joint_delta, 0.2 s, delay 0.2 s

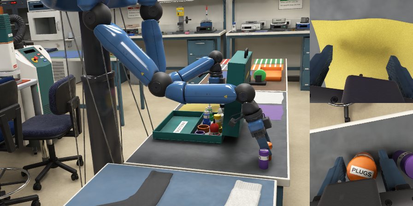R joints -8 37 55 1 -70 -2, 724 -123 41, 37 6 -93, 17 -99 0, 58. L joints 39 -2 117 0 -115 -39, 335 424 57, 0 0 -100, 0 -100 0, 94. Torso joints 698. Base. Camera 975 -1358 586, -48 83 -28, 87 48 -6

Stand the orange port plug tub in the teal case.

R501500499500500500496
